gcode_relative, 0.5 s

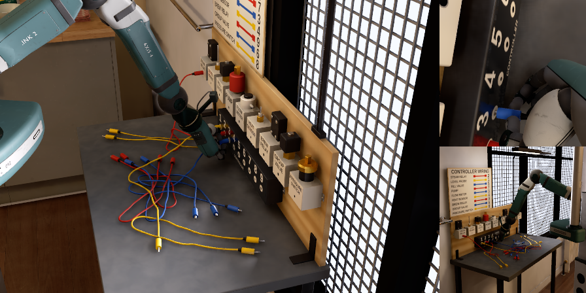R 539 416 54, 34 83 -44, 25 -53 -81, 0, tips 15 36 105, 19 58 108, 7 45 63. Base. Camera 722 -908 808, -13 86 -50, 99 14 0

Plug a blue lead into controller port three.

G91 G1 X8.2 Y4.0 Z0.0 A0.0 B0.0 C0.0 S0.0
M100 (base) -0.3 0.0 0.0
